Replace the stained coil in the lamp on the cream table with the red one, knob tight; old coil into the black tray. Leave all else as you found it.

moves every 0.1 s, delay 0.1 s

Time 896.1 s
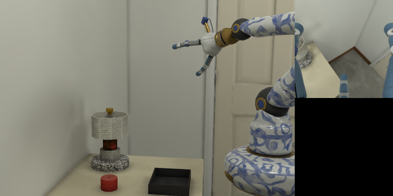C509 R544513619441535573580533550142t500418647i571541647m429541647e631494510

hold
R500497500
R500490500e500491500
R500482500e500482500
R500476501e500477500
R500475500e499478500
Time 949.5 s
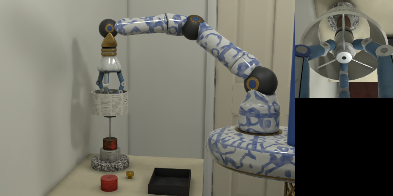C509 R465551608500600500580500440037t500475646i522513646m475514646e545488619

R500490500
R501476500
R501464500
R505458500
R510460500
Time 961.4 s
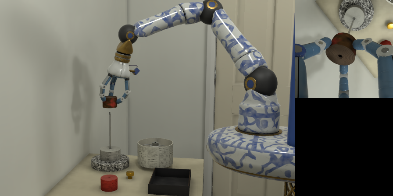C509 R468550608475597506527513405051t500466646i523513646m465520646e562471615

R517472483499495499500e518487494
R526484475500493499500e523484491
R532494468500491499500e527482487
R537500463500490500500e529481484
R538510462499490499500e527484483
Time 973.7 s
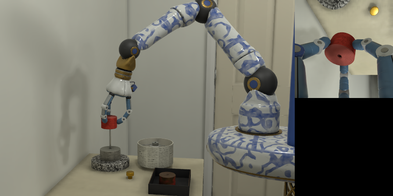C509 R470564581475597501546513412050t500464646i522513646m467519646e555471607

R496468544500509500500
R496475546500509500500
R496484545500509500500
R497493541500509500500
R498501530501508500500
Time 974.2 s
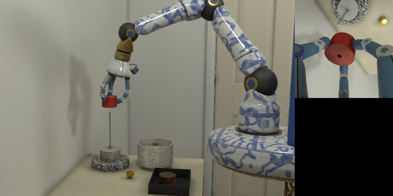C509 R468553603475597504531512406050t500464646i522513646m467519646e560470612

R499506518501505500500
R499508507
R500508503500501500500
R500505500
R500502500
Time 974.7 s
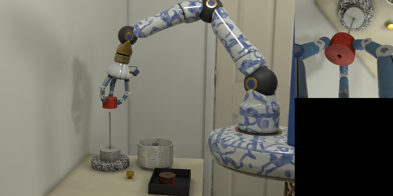C509 R467557608475597506526512404050t500464646i522513646m467519646e559472613

hold
hold
R501500499
R501501498
R500503498
R500506499
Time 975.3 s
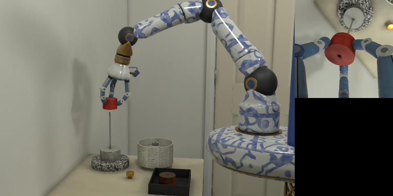C509 R467557608475597506526513404050t500464646i522513646m467519646e559472613

R500508500
R501508500
R501507499
R500506500
R500505500
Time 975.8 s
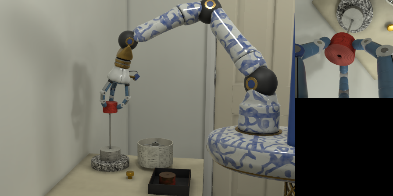C509 R467561608475597506526512404050t500464646i522513646m467519646e558473613

hold
R500501500
hold
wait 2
R500501500t500509498i490494496m512492497
R500504500t500508498i492495497m510493497
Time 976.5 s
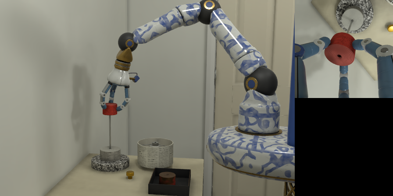C509 R467562608475597506526512404050t500464646i522513646m467519646e558473614

R500509500t500507499i493496498m509494498
R500514500t500506499i494496498m508494498
R500519500m507494498
R501522500501500501500t500506498m507495498
R501522500501500502500i495497498
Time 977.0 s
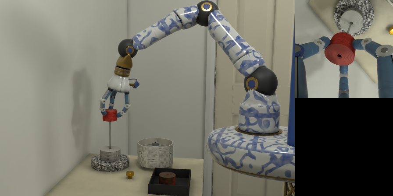C509 R467571608475597506526513404051t500464647i523513646m467519646e555475614

R501523500501500504500t500505499m507495499
R500523501502500507500e498502500
R501523501502500508500m506495498
R501523500502500508500
R500524500502500507500i496497499
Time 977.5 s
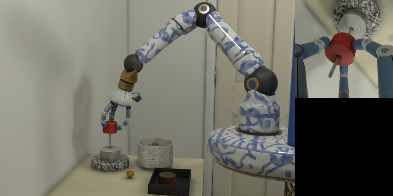C509 R467583608465593509525518405052t500464647i523513645m466519646e553476613

R500524500
R500523500
R500521500
R500519500
R500515500
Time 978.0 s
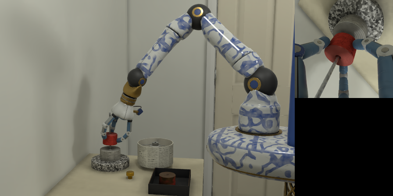C509 R467594608462592509524520405052t500464647i523513646m466519646e547479610

R500511501m508496499
R500506500
R500503500t500504499i497498499m506497499
Rt500501500i499499500m502499500
R499501501t500499500i501500500m499500500
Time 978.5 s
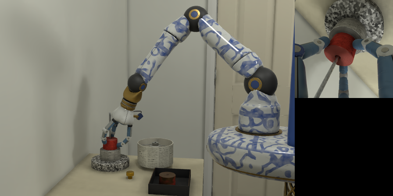C509 R467597608461592509524520405053t500463647i523513645m465519646e546480609

Rt500499500i501501500m499501500
Rt500498500i502501500m499501499
R500500500t500498500i502501500m498501500
Rt500495500i507504501m495503500
Rt500497500i511507501
Rm498502500
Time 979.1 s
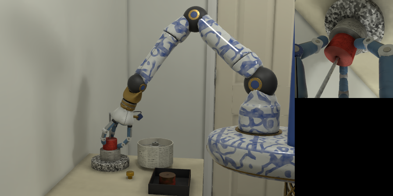C509 R467597608461592510524520405063t500459647i528516646m461522646e545480609

Ri506504500m501500500
Rm503499500
hold
hold
R501497500
R502493500
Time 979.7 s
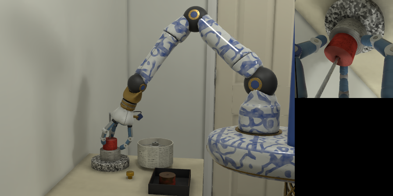C509 R467597608461592510524520405069t500458647i536521647m462522646e546480609

R507485498
R513478497
R522473495500499499500
R528473495500497498500
R534480497501494495500
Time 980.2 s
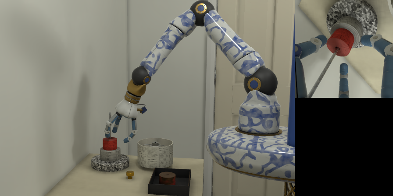C509 R474587606462592510525520405069t500458647i536521647m462522646e556471608

R538490500501491492500t500503500i498499500m502499500
R545496502501488490500t500506500i496497500m504498500
R549499504501485488500m504498500
R548500504501484488500i496498500m504498500
R543500504501484488500t500503500m502499500
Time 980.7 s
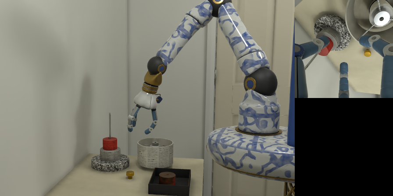C509 R497583607474596506546518413060t500463647i533519647m466520646e571466612

R531500503500484488500t500506499i493496499m506496499
R518500502499484487500t500500499i499500500m502499500
R508501502498485488500t500498500
R501501501498486489500
R499504500499489492500
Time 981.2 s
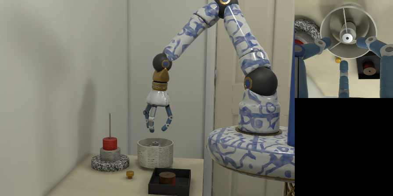C509 R509584608494600501570505429054t500465646i530518646m469518646e573470621

R499508500500493495500i501500500
R500510500500497498500
R500510500500499499500
hold
R500502500
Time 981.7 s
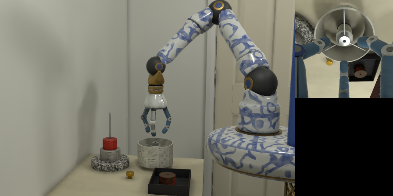C509 R509588608500600500577500436055t500464647i531518647m469518646e569474624

hold
hold
R501501499500499500500
R501504499500498500500
R501509499500498500500
